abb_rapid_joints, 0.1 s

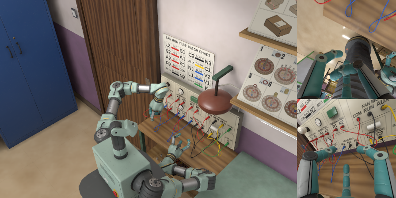R joints 65 10 -112 114 -1 -110 -80, 510 94 146, 92 38 4, 26 -55 -79, 60, tips 0 -38 146, 33 19 146, -33 19 146. L joints 105 49 -96 101 -126 137 -29, 443 306 229, -22 13 -97, 84 -49 -26, 29, tips 0 -28 102, 17 -9 147, -17 -9 146. Torso joints 350. Base. Camera -363 -879 1551, 43 65 -63, 80 -59 -7
T_ROB_R: MoveAbsJ [65.1,10.5,-111.9,114.0,-1.2,-109.8,-80.2], vmax, fine, tool0;
T_ROB_R: g_MoveTo 60.4;
T_ROB_R: Set_thumb [0.0,-38.1,146.3];
T_ROB_R: Set_index [33.3,18.7,146.4];
T_ROB_R: Set_middle [-33.2,19.0,146.2];
T_ROB_L: MoveAbsJ [104.7,48.9,-95.8,100.8,-125.7,136.7,-29.1], vmax, fine, tool0;
T_ROB_L: g_MoveTo 28.6;
T_ROB_L: Set_thumb [0.0,-28.5,102.4];
T_ROB_L: Set_index [16.7,-9.5,146.5];
T_ROB_L: Set_middle [-16.9,-9.1,146.3];
Set_torso [349.9];
Set_base [0.0,0.0,0.0];

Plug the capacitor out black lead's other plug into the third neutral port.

T_ROB_R: MoveAbsJ [74.2,20.7,-113.5,126.2,-9.6,-90.8,-67.3], vmax, fine, tool0;
T_ROB_R: g_MoveTo 60.9;
T_ROB_R: Set_thumb [0.0,-38.2,146.3];
T_ROB_R: Set_index [33.5,19.3,146.3];
T_ROB_R: Set_middle [-33.5,19.7,145.9];
T_ROB_L: MoveAbsJ [104.7,49.0,-95.8,100.8,-125.8,136.6,-29.1], vmax, fine, tool0;
T_ROB_L: g_MoveTo 28.9;
T_ROB_L: Set_thumb [0.0,-28.5,102.6];
T_ROB_L: Set_index [16.6,-9.5,146.6];
T_ROB_L: Set_middle [-17.6,-9.2,145.8];
Set_base [-0.1,0.0,0.0];
